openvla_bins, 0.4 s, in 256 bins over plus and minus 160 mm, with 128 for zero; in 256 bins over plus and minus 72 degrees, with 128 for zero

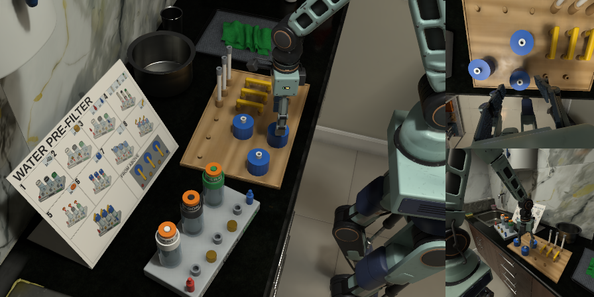R 152 -83 1375, 0 65 76, -1 -76 65, 76. Base. Camera 1082, 0 -66 -75

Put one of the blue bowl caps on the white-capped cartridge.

129 146 148 128 128 128 140 128 128 128
